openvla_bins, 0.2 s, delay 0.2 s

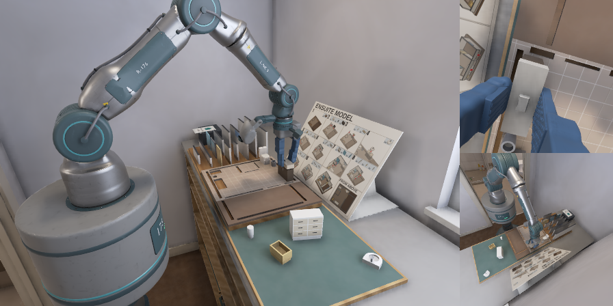R 192 33 1020, 6 91 41, -95 17 -24, 27. Base. Camera 562, -7 -91 -41

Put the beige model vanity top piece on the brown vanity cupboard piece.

128 128 129 128 128 128 54 128 128 128
